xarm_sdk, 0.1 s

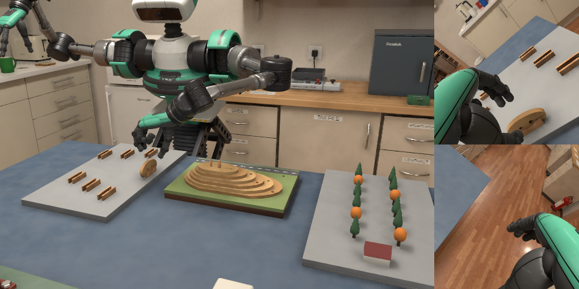R 431 -392 323, 0 -1 -100, 100 0 0, 96, tips 15 -12 123, 21 106 124, 4 106 125, -13 107 122, -28 104 102. L 556 167 90, 1 -26 -97, 3 97 -26, 42, tips 15 -19 124, 24 -75 126, 7 -76 125, -10 -40 66, -21 -39 60. Base. Camera 1371 673 453, -87 -34 -35, -36 93 -2
right.set_servo_cartesian([431.1, -392.0, 323.1, 179.9, 0.3, 90.0])
right.set_gripper_position(850)
right.move_thumb(15.0, -12.0, 123.1)
right.move_index(21.1, 105.7, 124.2)
right.move_middle(4.0, 106.3, 125.3)
right.move_ring(-12.5, 106.7, 121.6)
right.move_little(-28.1, 104.4, 102.2)
left.set_servo_cartesian([555.5, 167.5, 90.3, -165.0, 1.0, 178.4])
left.set_gripper_position(370)
left.move_thumb(15.1, -18.7, 124.4)
left.move_index(23.7, -75.4, 125.6)
left.move_middle(6.7, -75.6, 125.3)
left.move_ring(-10.0, -39.9, 66.4)
left.move_little(-21.4, -38.9, 59.8)
base.move(0.0, 0.0, 0.0)

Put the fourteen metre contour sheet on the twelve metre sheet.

right.set_servo_cartesian([431.0, -391.7, 323.5, 179.8, 0.3, 90.0])
left.set_servo_cartesian([555.9, 163.2, 66.4, -163.7, -0.1, 180.2])
left.set_gripper_position(369)
left.move_thumb(14.7, -18.8, 124.4)
left.move_index(23.8, -75.9, 125.6)
left.move_middle(5.9, -76.4, 125.4)
left.move_ring(-10.1, -40.0, 65.9)
left.move_little(-20.6, -38.9, 59.9)
base.move(0.1, -0.1, 0.0)
